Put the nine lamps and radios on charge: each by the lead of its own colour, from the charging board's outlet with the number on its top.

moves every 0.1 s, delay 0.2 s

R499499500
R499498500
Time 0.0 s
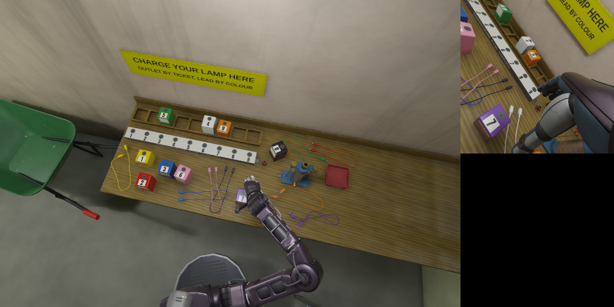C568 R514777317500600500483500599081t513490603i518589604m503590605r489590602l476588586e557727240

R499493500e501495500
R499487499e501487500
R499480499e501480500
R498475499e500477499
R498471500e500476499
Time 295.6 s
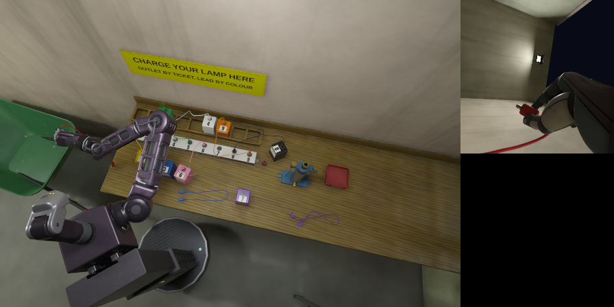C568 R324728364435525572428450452004t515527605i513549605m506538553r491536547l482535543e431709363

R514499511500504500500 B496503517
R515499512500504499500 B496503519
R517499512500504499500 B495503520
R517500513500504500500 B495503521
R517500514500505500500 B495504521
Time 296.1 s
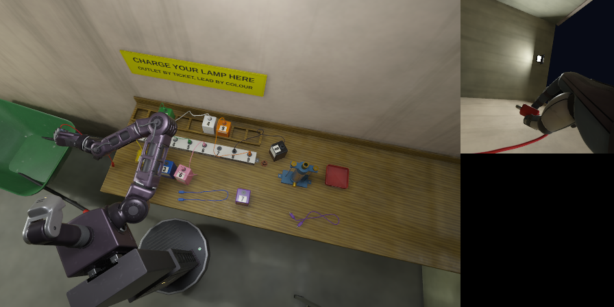C568 R324728365435525572428450452004t514527605i514549605m506538553r491536547l482535543e432710362

R518500514500505500500 B495504522
R518499515500505500500 B495504523
R519500516500505500500 B494504524
R521499516500505500500 B494504524
R521499515501505500500 B494504524
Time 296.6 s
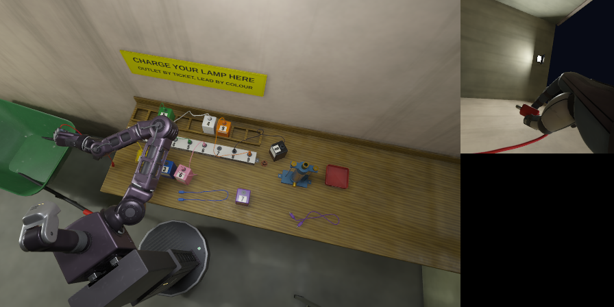C568 R323728365435525572428450452004t514527605i514549605m506538553r491536547l482535543e433713359

R521499516500506500500 B495504525
R520500517500506500500 B495504525
R520500517500506500500 B494504526
R521500517500505500500 B494504526
R522499516500505500500 B494504526
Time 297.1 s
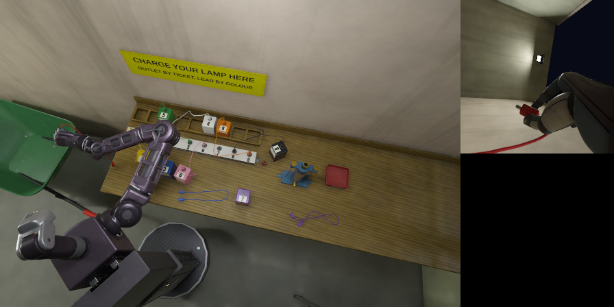C568 R323728365435525572428450452004t514527605i514549605m506538553r491536547l482535543e434716356

R522499517500506500500 B494504526
R521500518500506500500 B494504526
R520500517500505500500 B494504525
R521500517501505499500 B494505525
R520500516500506499500 B494505524
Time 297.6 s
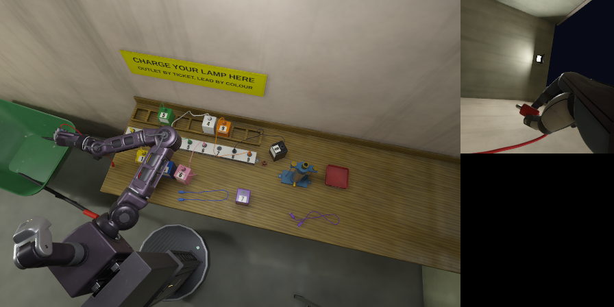C568 R324728365435525572428450452004t514527605i514549605m506538553r491536547l482535543e435722353

R520499515500506500500 B495504524
R519500515500505500500 B495503524
R519500516500505500500 B495504523
R518500516500505500500 B495504522
R517499514500505500500 B495504522
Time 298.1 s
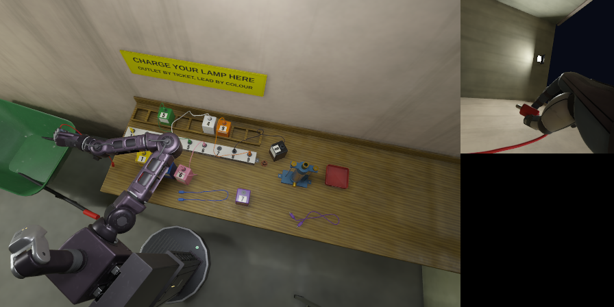C568 R324728365435525572428450452004t514527605i514549605m506538553r491536547l482535543e436729349

R516499512501504500500 B495503521
R516500513500504500500 B495503520
R516500513500504500500 B496503518
R514500512500504500500 B496503517
R513500511500504500500 B496503517
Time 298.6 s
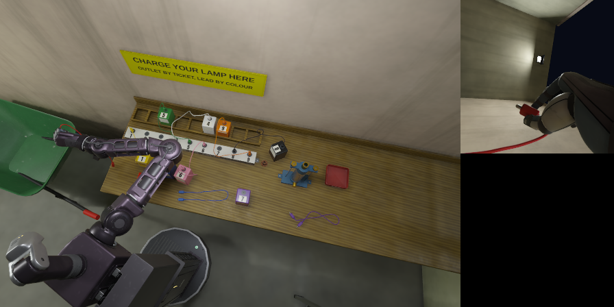C568 R324728364435525572428450452004t514527605i514549605m506538553r491536547l482535543e435735345

R511500509500503500500 B496503516
R511499508500503500500 B497502514
R510500508500503500500 B497502512
R509500508 B498502511
R507500507500502500500 B498502510
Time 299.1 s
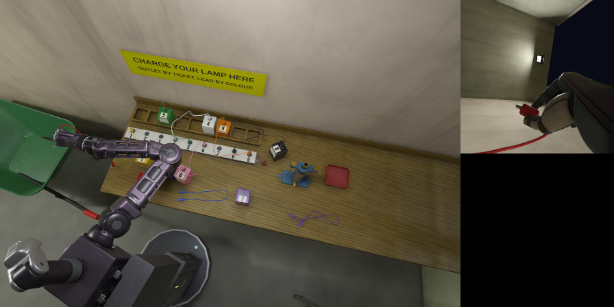C568 R324728364435525572428450452004t514527605i514549605m506538553r491536547l482535543e434738342

R506499504500502500500 B498501509
R504499503 B498501507
R504500503500501500500 B499501505
R503500502 B499501504
R501500501
